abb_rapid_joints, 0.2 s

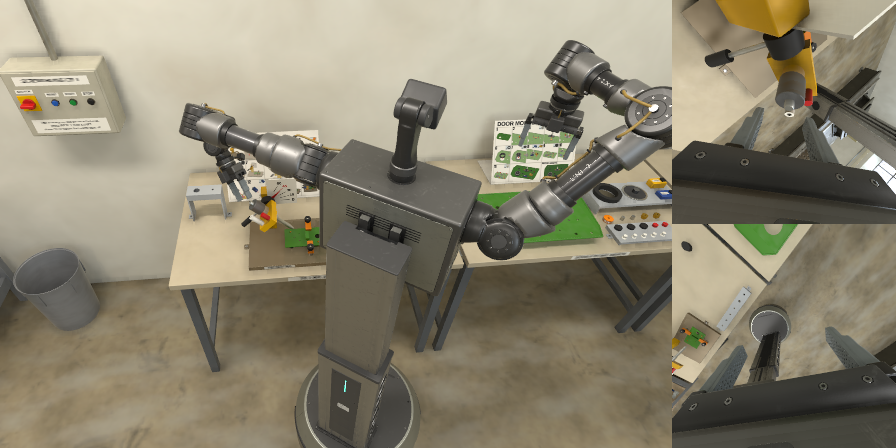R joints -23 147 57 111 -83 52 154, 409 -285 652, 0 0 -100, 0 -100 0, 110. L joints 46 100 -82 85 -78 42 61, 153 609 267, -18 -59 -78, -6 -79 61, 55. Torso joints 917. Base. Camera -748 -230 1341, 63 32 -71, 47 -88 3
T_ROB_R: MoveAbsJ [-23.3,146.6,57.2,110.5,-83.2,52.4,153.9], vmax, fine, tool0;
T_ROB_R: g_MoveTo 110.0;
T_ROB_L: MoveAbsJ [46.0,99.5,-82.5,84.9,-77.9,42.0,60.9], vmax, fine, tool0;
T_ROB_L: g_MoveTo 55.1;
Set_torso [917.2];
Set_base [0.0,0.0,0.0];

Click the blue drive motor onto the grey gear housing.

T_ROB_R: MoveAbsJ [-23.2,146.5,57.2,110.6,-83.2,52.4,153.9], vmax, fine, tool0;
T_ROB_L: MoveAbsJ [45.4,98.1,-80.2,81.1,-81.7,42.0,57.6], vmax, fine, tool0;
Set_base [0.1,0.0,0.0];
